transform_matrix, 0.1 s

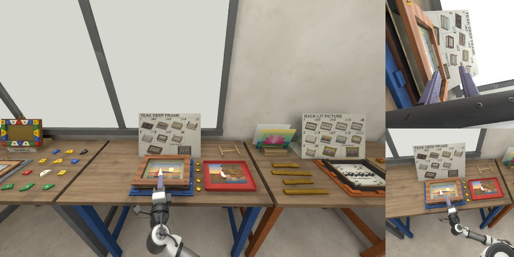R 676 151 98, 99 16 1, -1 -1 100, 35. Base. Camera 260 1 629, 86 1 -51, 1 -100 0
matrix: -0.162 -0.012 0.987 0.676 0.987 -0.010 0.162 0.151 0.008 1.000 0.013 0.098; gripper: 0.035
base: 0.000 0.000 0.000

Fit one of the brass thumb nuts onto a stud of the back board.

matrix: -0.141 0.253 0.957 0.710 0.986 -0.056 0.160 0.124 0.094 0.966 -0.241 0.106; gripper: 0.038
